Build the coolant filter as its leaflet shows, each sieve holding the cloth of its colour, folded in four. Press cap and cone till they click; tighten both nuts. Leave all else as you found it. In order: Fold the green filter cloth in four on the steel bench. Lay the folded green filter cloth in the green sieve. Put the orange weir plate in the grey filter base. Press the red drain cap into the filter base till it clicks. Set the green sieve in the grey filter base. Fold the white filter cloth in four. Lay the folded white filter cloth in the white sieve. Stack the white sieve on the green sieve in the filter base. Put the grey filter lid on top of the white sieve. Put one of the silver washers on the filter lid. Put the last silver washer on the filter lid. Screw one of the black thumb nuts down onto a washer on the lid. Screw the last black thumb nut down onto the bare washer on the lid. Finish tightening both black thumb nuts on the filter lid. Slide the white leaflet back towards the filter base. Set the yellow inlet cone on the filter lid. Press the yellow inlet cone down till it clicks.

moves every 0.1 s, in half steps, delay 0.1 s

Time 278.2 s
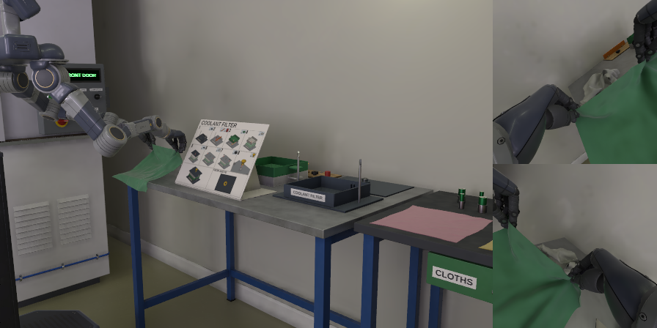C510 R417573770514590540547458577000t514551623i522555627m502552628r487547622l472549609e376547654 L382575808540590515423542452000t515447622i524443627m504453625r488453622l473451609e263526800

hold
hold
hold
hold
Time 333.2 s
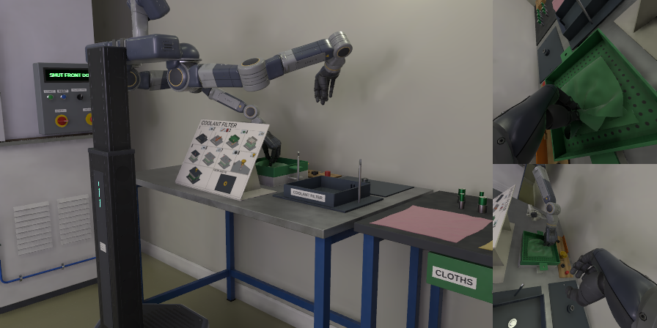C510 R567514671498598518486482597025t515527624i521567625m504567625r487567621l473569610e504491628 L523585751497597525420483557000t517453624i522442628m503452626r487452622l472450610e439494775

Lt498519500i499490499m501486500r500486500l500483500
Lt498523500i499492498m501484500r501492499
Lt499519500m501489499r501494499l501493499
Lt500507500i500499499m500495500
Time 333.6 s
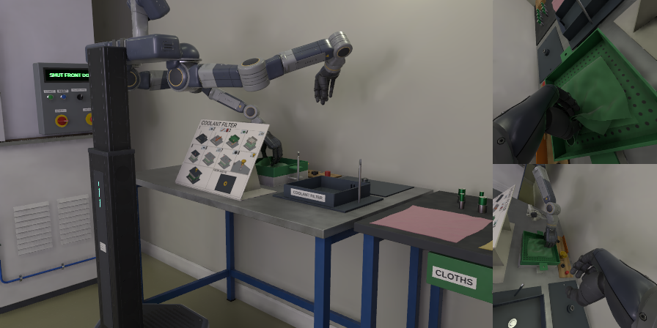C510 R567514671498598518486482597025t515527624i521567625m504567625r487567621l473569610e504491628 L523585751497597525420483557021t515470624i521434626m504436625r487437622l472433610e439494775

Lt500500501m500499500
Lt500497500i500499500m500499500r500501500l500501500
Lt501487497i500505499m500502499r500504500l500504500
Lt502478493i500511497m500505498r500505500
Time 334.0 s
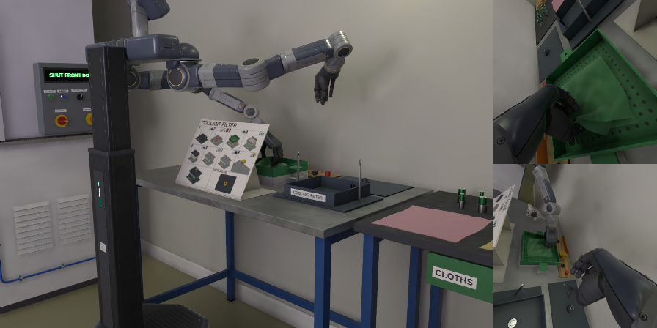C510 R567514671498598518486482597025t515527624i521567625m504567625r487567621l473569610e504491628 L523585751497597525420483557025t515473624i521433625m504432625r488434622l472432609e439494775

Lt502479493i500511497m500506498
Lt501489496m500504499
L494496501t500501501i500500501m500501501r500502500l500502500
L493492502t499505502i500499501m500499501
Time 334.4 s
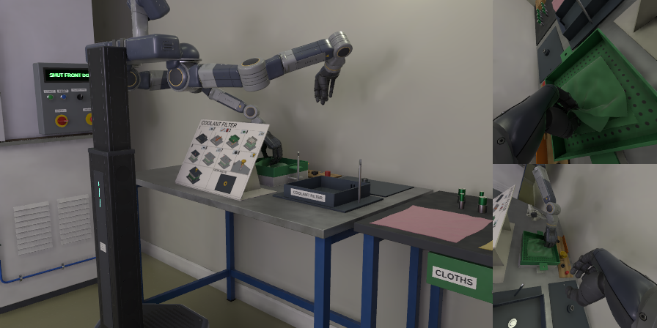C510 R567514671498598518486482597025t515527624i521567625m504567625r487567621l473569610e504491628 L523585751497597525420483557001t517456619i521441623m504438623r488438622l473436609e439494775

L491488505t499507503i500498501m500499501r500502500l500502500
L491486505t499507503r500502500l500503500
L492484506t499511503i500495501m500498501r500499500l500499500
L491484505t499511502i500494501m500497501r500493500l500493500
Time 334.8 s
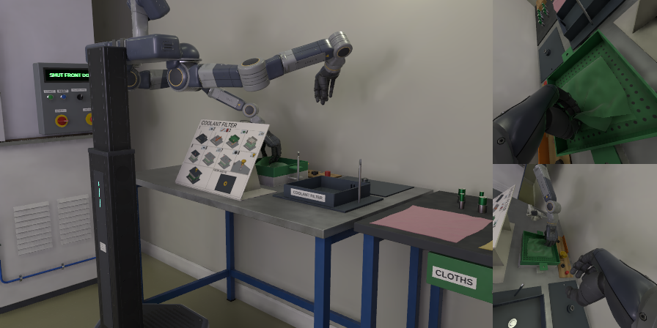C510 R567514671498598518486482597025t515527624i521567625m504567625r487567621l473569610e504491628 L522583752497597525420483557010t515463622i521439624m504437624r488440622l472439609e439491777

L489486507i500495501m500497501
L489484507t500504501
L491484505
L489486504
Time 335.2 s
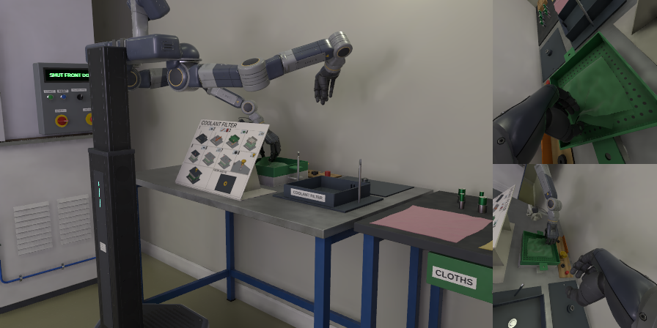C510 R567514671498598518486482597025t515527624i521567625m504567625r487567621l473569610e504491628 L521579753497597525420483557024t515473624i521434625m504434625r488433622l472431609e437487779

L488480505
L484466510497500497500
L481456513494500495500
L480450515492500494500
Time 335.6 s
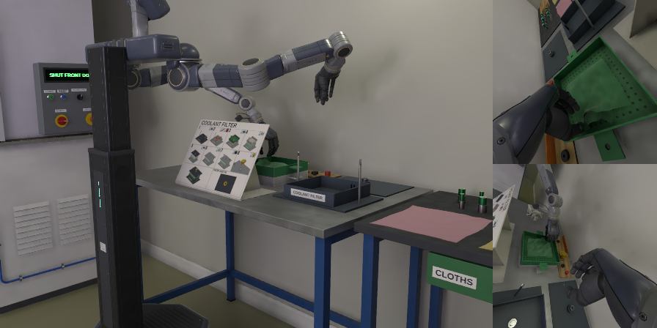C510 R567514671498598518486482597025t515527624i521567625m504567625r487567621l473569610e504491628 L519574755499597524419485557024t515473625i521434625m504434625r488433622l472431609e436484782

L479450514494500492500
L479452514495500493500
L481452513494500495500
L481450513492500494500
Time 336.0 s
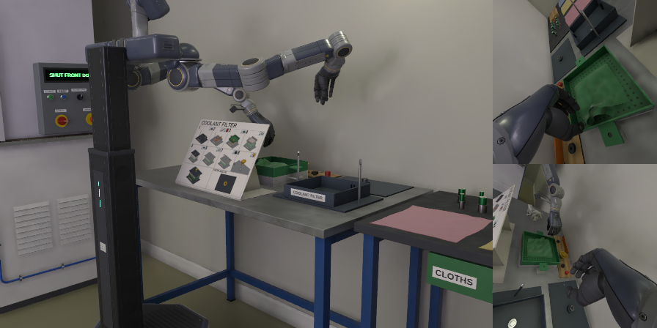C510 R567514672498598518486482597025t515527624i521567625m504567625r487567621l473569610e504491628 L515563758504598519419492558024t515473625i521434625m504434625r488433622l472431609e429475789

L483458512494500495500
L488476505
hold
hold
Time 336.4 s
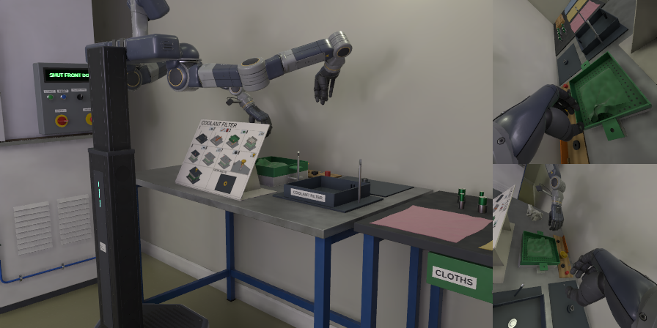C510 R567514672498598518486482597025t515527624i521567625m504567625r487567621l473569610e504491628 L513556760507599516419496558024t515473625i521434625m504434625r488433622l472431609e424470794

hold
hold
hold
L497500500
L497500500
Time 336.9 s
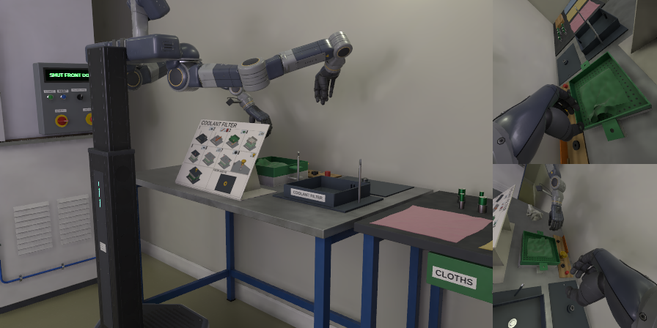C510 R567514671498598518486482597025t515527624i521567625m504567625r487567621l473569610e504491628 L513557760506599516419496558024t515473625i521434625m504434625r488433622l472431609e424470794

hold
hold
L503502497495500496500t500505500i500495500m500495500r500495500l500495500
L508504491492498491500t500513500i500487500m500486500r500489500l500488500
L510504490490498490500t500521500i500479500m500482500r500482500l499480499
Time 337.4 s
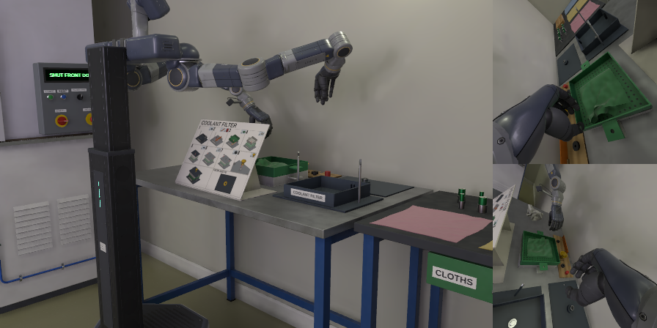C510 R567514671498598518486482597025t515527624i521567625m504567625r487567621l473569610e504491628 L513557759507599514419498558025t515473625i521433625m504433625r488432622l472430610e424472794

L509506489490500490500t500526500i500475500m500479501r500475500l500478497
L509508489490500490500t500527499i500475500m500474500r500472499l500478494
L509506489490498490500t500520498m500478499r500481499l500485494
L510506490490498490500i500491499m500486499r500489499l500491495
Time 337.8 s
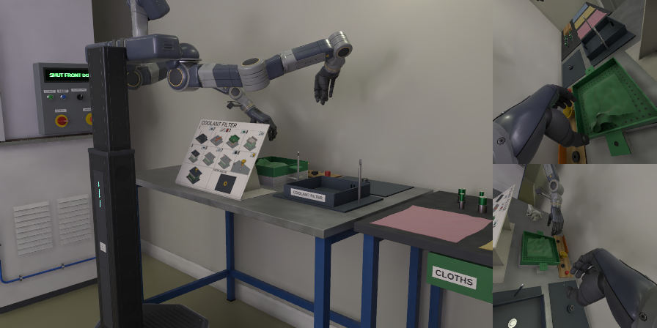C510 R567514671498598518486482597025t515527624i521567625m504567625r487567621l473569610e504491628 L517559756516599506418509557089t515506625i521400626m504403626r488401622l472401605e424477797

L510506490490500490500i500497499r500495500
L510506490490500490500i500497499l500498499
L510506490490498490500r500499500
L510506490489498491500
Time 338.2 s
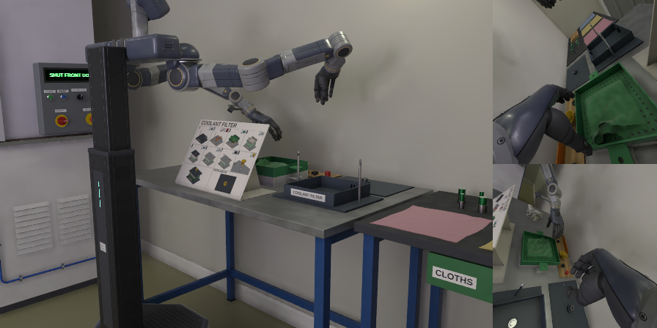C510 R567514671498598518486482597025t515527624i521567625m504567625r487567621l473569610e504491628 L520560754522598500419518556096t515512623i521395624m504394625r487393622l472395602e424482798

L510506490490498490500
L509506489490500490500
L509506489490500490500
L509506489490498490500
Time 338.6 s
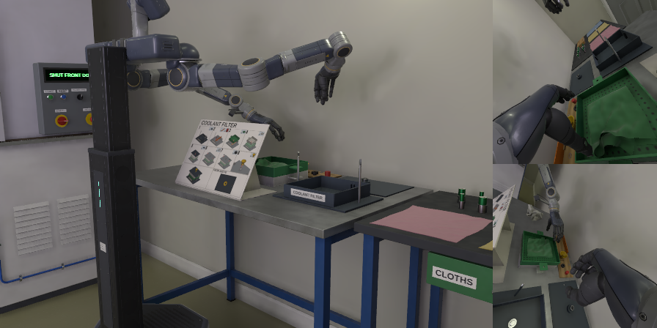C510 R567514671498598518486482597025t515527624i521567625m504567625r487567621l473569610e504491628 L523562751529595493420528553096t515512623i521394624m504394625r487393622l472395602e423490800

L508506491490498490500
L504504495
hold
hold
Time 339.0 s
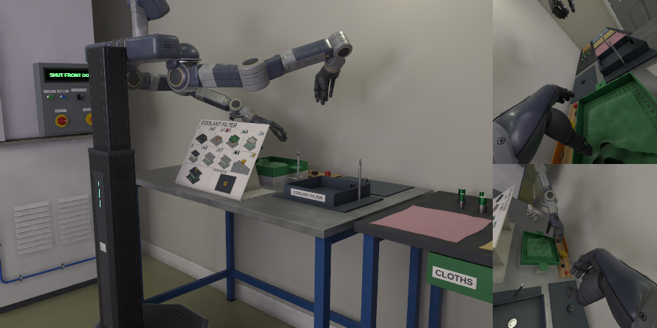C510 R567514671498598518486482597025t515527624i521567625m504567625r487567621l473569610e504491628 L526564750535593488422536550096t515512623i521394624m504394625r487393622l472395602e422499801

hold
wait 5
L500512497
L501526496
L502532494
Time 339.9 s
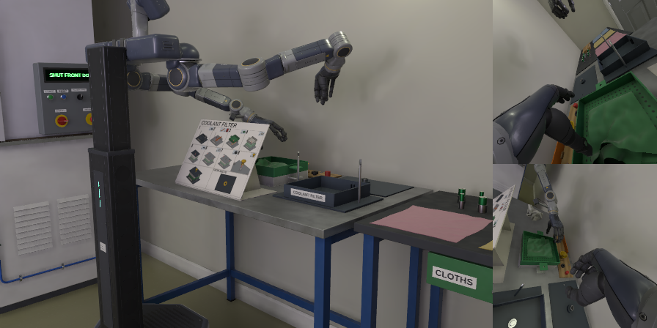C510 R567514671498598518486482597025t515527624i521567625m504567625r487567621l473569610e504491628 L526565750535593488422536551096t515512623i521394624m504394625r487393622l472395602e422500800

L504530495
L501532496
L500530497
L497522495
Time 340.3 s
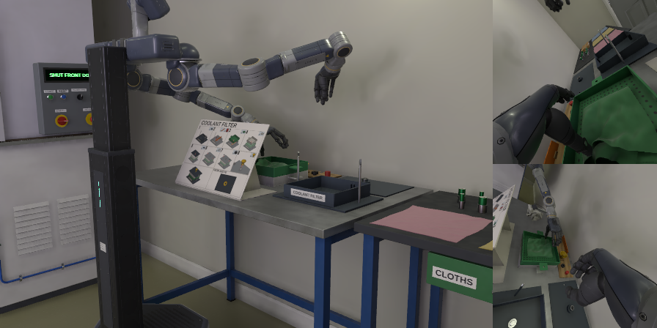C510 R567514671498598518486482597025t515527624i521567625m504567625r487567621l473569610e504491628 L527572749535593488422536551096t515512623i521394624m504394625r487393622l472395602e423507798

L492514494
L491510492
L491510495
L491510495
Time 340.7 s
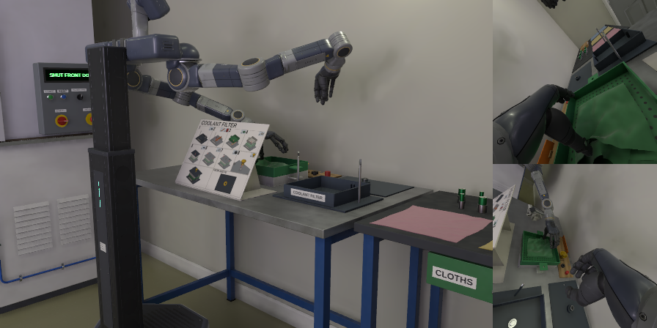C510 R567514671498598518486482597025t515527624i521567625m504567625r487567621l473569610e504491628 L527577747535593488422536551096t515512623i521394624m504394625r487393622l472395602e422511797

L489510494
L491508492
L491506495
L489506494
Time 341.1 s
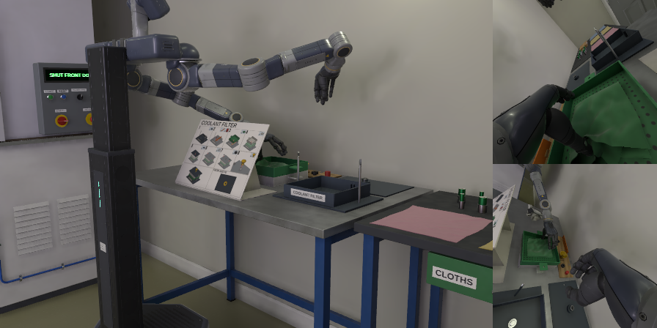C510 R567514671498598518486482597025t515527624i521567625m504567625r487567621l473569610e504491628 L525579746535593488422536551096t515512623i521394624m504394625r487393622l472395602e422511797

L489508494
L489508494
L489508494
L491506495
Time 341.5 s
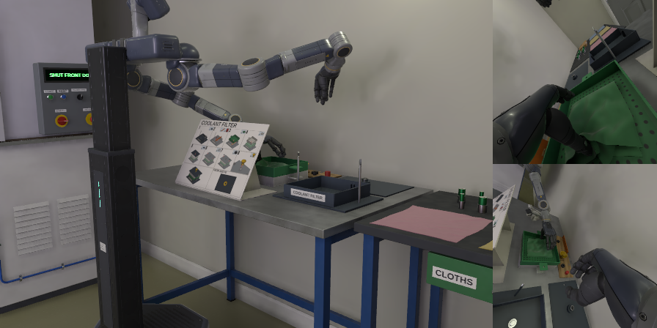C510 R567514671498598518486482597025t515527624i521567625m504567625r487567621l473569610e504491628 L524581745535593488422536551096t515512623i521394624m504394625r487393622l472395602e422512797

L491504495
L493496496
L496486499
L496480499
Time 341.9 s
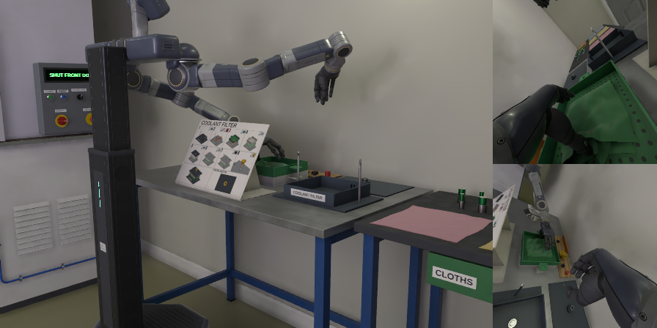C510 R567514671498598518486482597025t515527624i521567625m504567625r487567621l473569610e504491628 L523582744535593488422536551096t514512623i521394624m504394625r487393622l472395602e422512797

L496476499
L498466506
L497456513
L497448516
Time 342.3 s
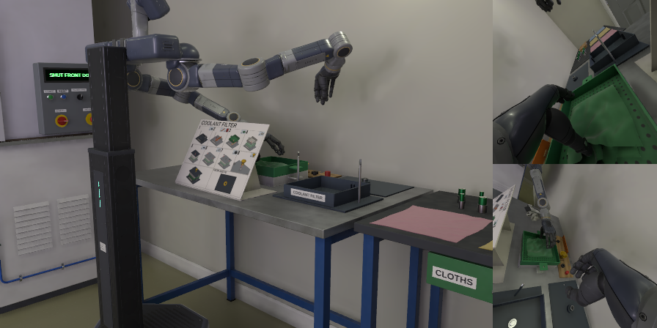C510 R567514671498598518486482597025t515527624i521567625m504567625r487567621l473569610e504491628 L523577744535593488422536551096t515512623i521394624m504394625r487393622l472395602e423506798

L497448516
L497450516e490478512
L497454516e491484511
L498470512e496486505
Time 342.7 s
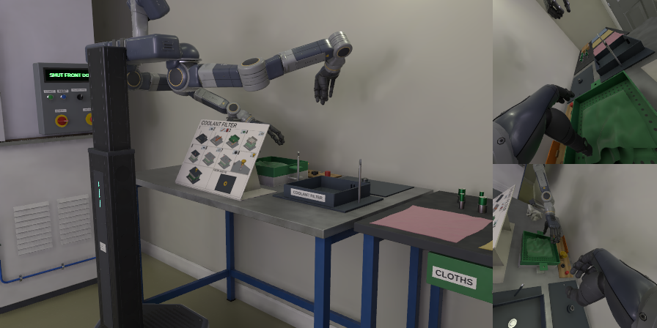C510 R567514671498598518486482597025t515527624i521567625m504567625r487567621l473569610e504491628 L523566748535593488422536551096t515512623i521394624m504394625r487393622l472395602e421498801

hold
hold
L497498497
L497500497
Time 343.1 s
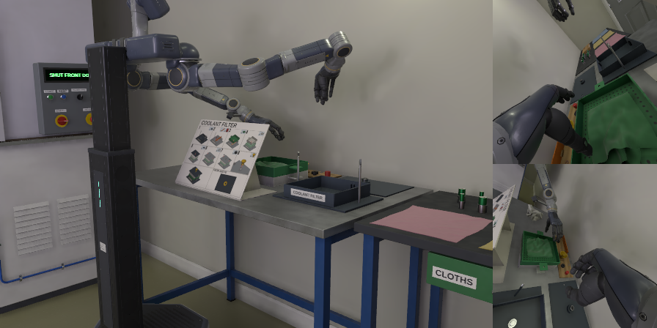C510 R567514671498598518486482597025t515527624i521567625m504567625r487567621l473569610e504491628 L523562749535593488422536551096t515512623i521394624m504394625r487393622l472395602e420496802

L495516493
L495532491
L495540488
L495540488
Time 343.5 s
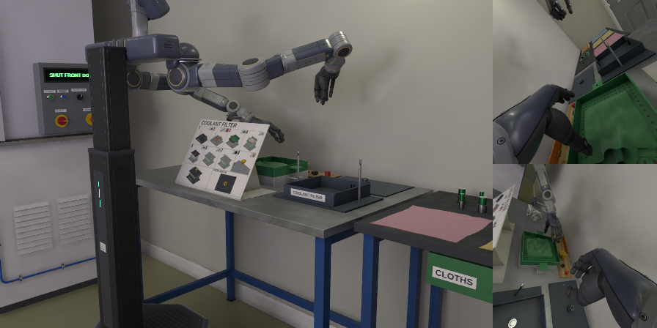C510 R567514671498598518486482597025t515527624i521567625m504567625r487567621l473569610e504491628 L523566748535593488422536551096t515512623i521394624m504394625r487393622l472395602e421498801

L493540486
L495536488
L495526491
L492514494
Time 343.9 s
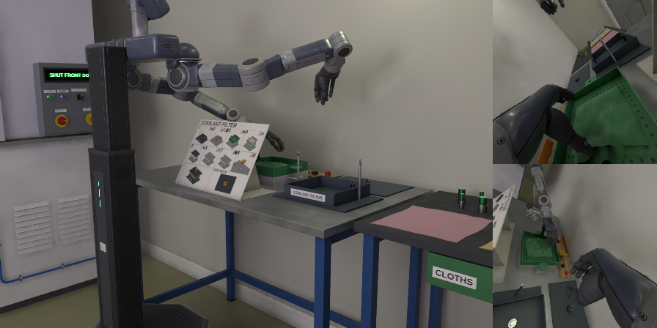C510 R567514671498598518486482597025t515527624i521567625m504567625r487567621l473569610e504491628 L522575745535593488422536551096t515512623i521394624m504394625r487393622l472395602e422505799

L491510495
L491510495
L491510495
L493508496
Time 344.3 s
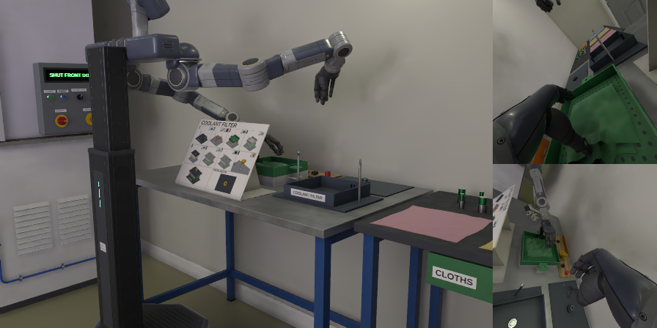C510 R567514671498598518486482597025t515527624i521567625m504567625r487567621l473569610e504491628 L521579744535593488422536551096t515512623i521394624m504394625r487393622l472395602e422507799

L494506495
L492506494
L491506492
L489504494
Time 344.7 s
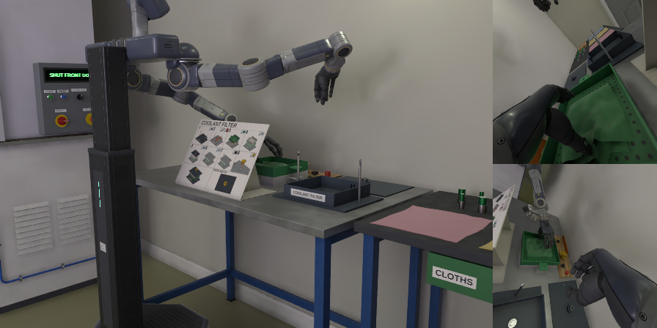C510 R567514671498598518486482597025t515527624i521567625m504567625r487567621l473569610e504491628 L520581743535593488422536551096t515512623i521394624m504394625r487393622l472395602e422508798

L491504495
L494504495
L492506494
L491504492
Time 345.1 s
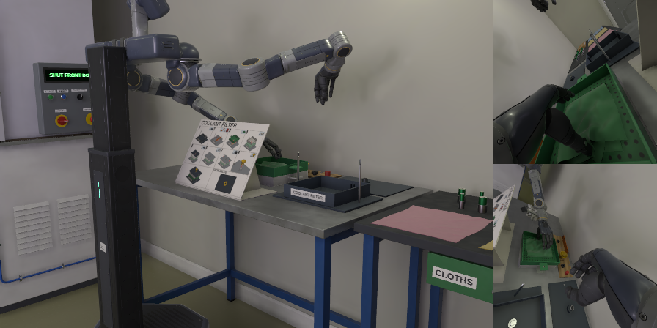C510 R567514671498598518486482597025t515527624i521567625m504567625r487567621l473569610e504491628 L519582742535593488422536551096t514512623i521394624m504394625r487393622l472395602e422508798

L489502494t501500500
L491500492
L491500492t502501500
L491500492
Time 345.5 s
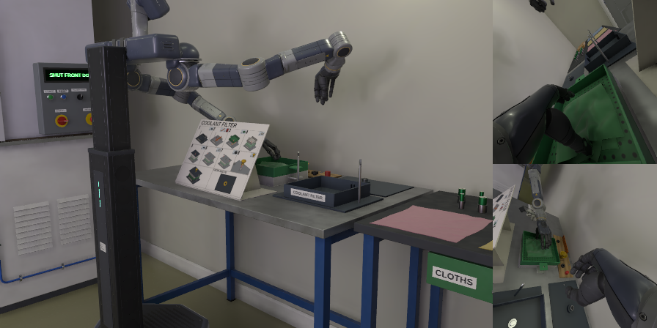C510 R567514671498598518486482597025t515527624i521567625m504567625r487567621l473569610e504491628 L518582741535593488422536550096t514511623i521394624m504394625r487393622l472395602e423506798

L494492495498500499500t503501500
L497484497t503501500
L497478500t502501500
L497476503t499500500
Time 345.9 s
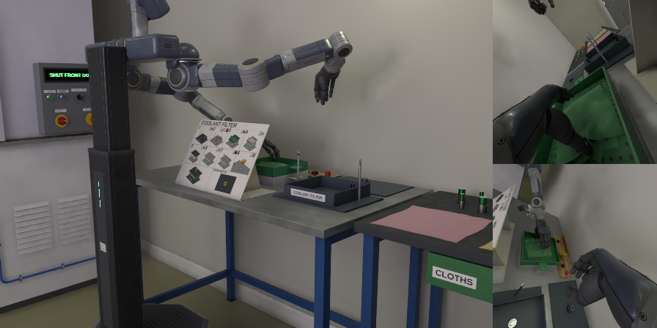C510 R567514671498598518486482597025t515527624i521567625m504567625r487567621l473569610e504491628 L517581740535593487422536550096t516512623i521394624m504394625r487393622l472395602e423504798

L504468511
L508456519
L510452526
L510452526
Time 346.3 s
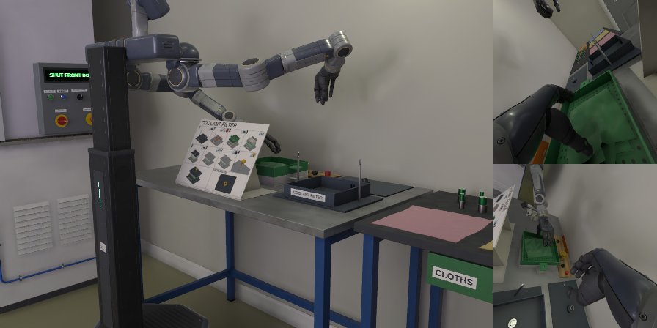C510 R567514671498598518486482597025t515527624i521567625m504567625r487567621l473569610e504491628 L518574742535593487422537550096t515512623i521394624m504394625r487393622l472395602e423499799

L511454524
L510454526
L510452526e490492510
L509456523e491494508
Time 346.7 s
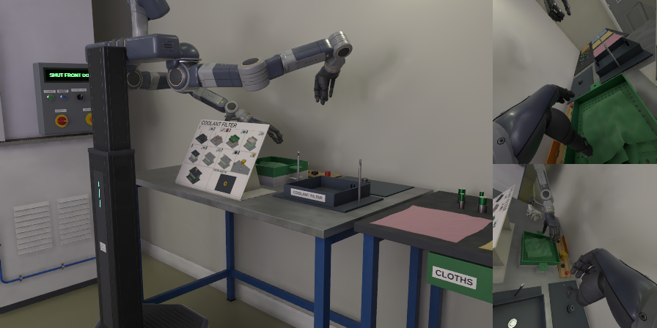C510 R567514671498598518486482597025t515527624i521567625m504567625r487567621l473569610e504491628 L522563749535593487422537550096t515512623i521394624m504394625r487393622l472395602e420494803

L504474514e499496502
L499490504e500502500
hold
hold
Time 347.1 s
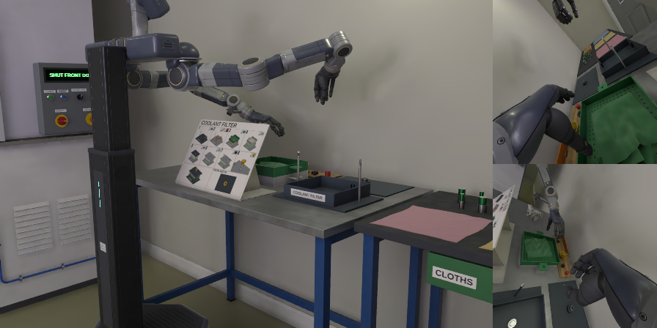C510 R567514672498598518486482597025t515527624i521567625m504567625r487567621l473569610e504491628 L523558751535593487422537550096t515512623i521394624m504394625r487393622l472395602e419493803

hold
hold
L494498501 B500499500
L493498502
L493498502 B501498500
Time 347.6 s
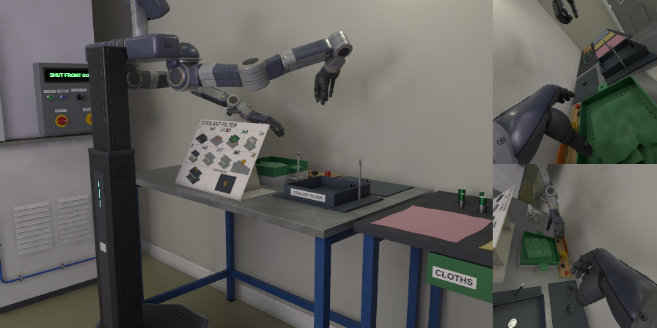C510 R567514671498598518486482597025t515527624i521567625m504567625r487567621l473569610e504491627 L523558751535593487422537550096t515512623i521394624m504394625r487393622l472395602e419493803

L493498502 B501497500
L493498505 B501496500
L491498505 B501496500
L489498504 B501496500
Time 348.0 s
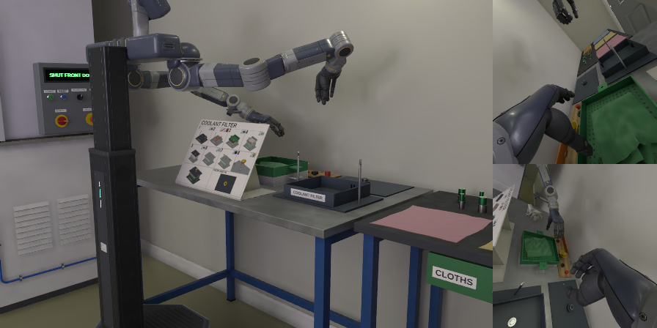C510 R568514671498598518486482597025t515527624i521567625m504567625r487567621l473569610e505491627 L523558751535593487422537550096t515512623i521394624m504394625r487393622l472395602e420493803

L488498505 B501495500
L486498507 B501494500
L486498507 B501494500
L488500505 B501494500
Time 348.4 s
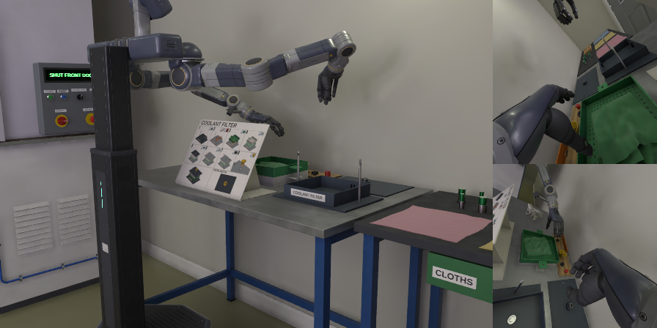C510 R570514670498598518486482597025t515527624i521567625m504567625r487567621l473569610e507491626 L523558751535593487422537550096t515512623i521394624m504394625r487393622l472395602e420493803

L484500507 B502493500
L482498509 B502492500
R496498502 L484498510 B502492500
L484498510 B502491500
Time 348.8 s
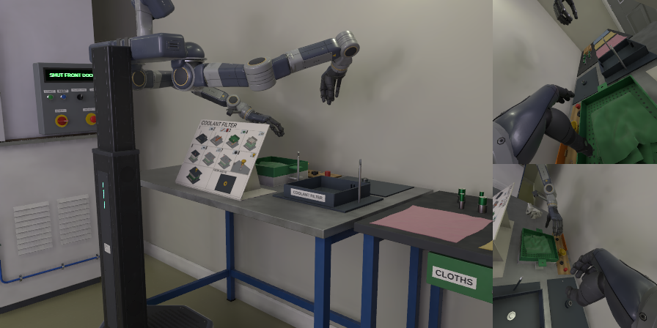C510 R573514668498598518486482597025t515527624i521567625m504567625r487567621l473569610e509491624 L523558751535593487422537550096t515512623i521394624m504394625r487393622l472395602e420492804

L482498509 B502491500
L480498509 B502490500
L478498511 B502490500
L480498512 B502489500
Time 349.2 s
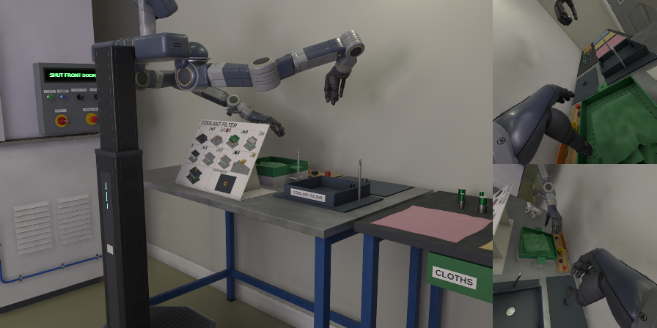C510 R576514665498598518486482597025t515527624i521567625m504567625r487567621l473569610e513491622 L523558751535593487422537550096t515512623i521394624m504394625r487393622l472395602e420492803

L480498512 B502489500
L479498514 B502489500
L476500514 B503488499
L476500514 B503487499
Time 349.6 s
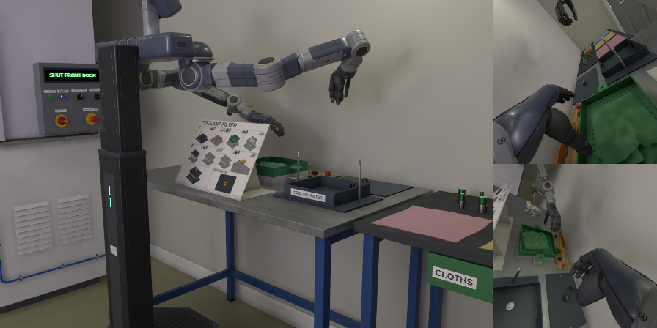C510 R580514663498598518486482597025t515527624i521567625m504567625r487567621l473569610e517491619 L523558751535593487422537550096t515512623i521394624m504394625r487393622l472395602e420492803

L476500514 B503487500
L476498514 B503487500
L475498515 B503487500
L473498517 B503486500
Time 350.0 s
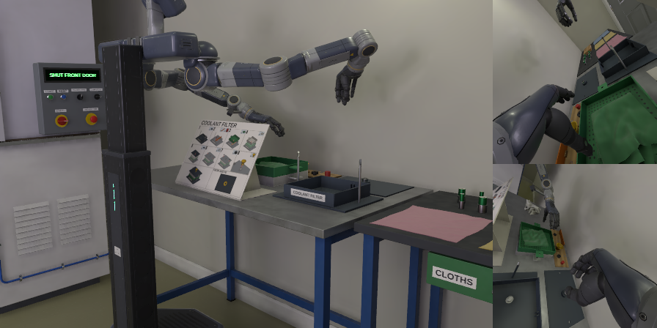C510 R585514659498598518487482597025t515527624i521567625m504567625r487567621l473569610e521491615 L523558751535593487422537551096t515512623i521394624m504394625r487393622l472395602e420492802

L472498516 B503486500
L473498514 B503486500
L473500517 B503485500
L472500518 B503485500
